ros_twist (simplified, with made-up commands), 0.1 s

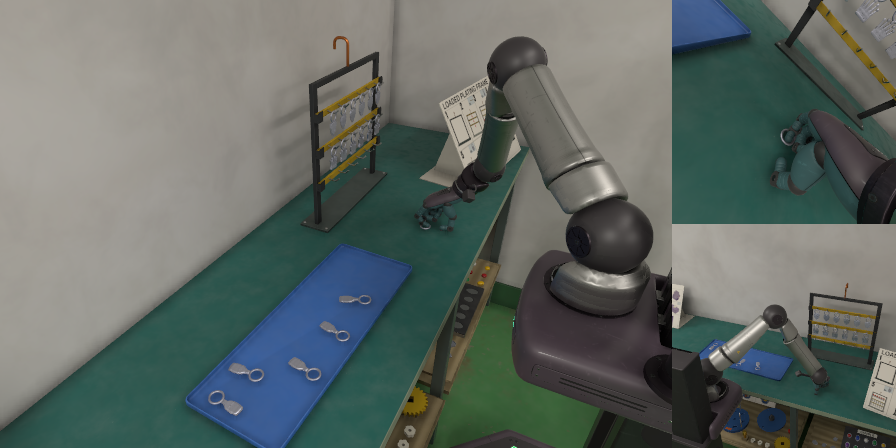R 423 -377 776, 1 0 -100, 100 8 1, 15, tips 17 25 106, 17 68 108, 6 43 74, -10 40 66, -21 39 60. Base. Camera 148 719 1496, 40 -74 -54, -89 -46 -1

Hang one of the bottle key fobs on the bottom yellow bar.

twist: {linear: {x: -0.006, y: -0.007, z: 0.009}, angular: {x: -0.01, y: -0.02, z: -0.07}}
gripper: {position: 0.015}
thumb: {thumb_x: 0.000, thumb_y: 0.000, thumb_z: 0.000}
index: {index_x: 0.000, index_y: 0.000, index_z: 0.000}
middle: {middle_x: 0.000, middle_y: 0.000, middle_z: 0.000}
ring: {ring_x: 0.000, ring_y: 0.000, ring_z: 0.000}
little: {little_x: 0.000, little_y: 0.000, little_z: 0.000}
cmd_vel: {linear: {x: 0.000, y: 0.000}, angular: {z: 0.00}}
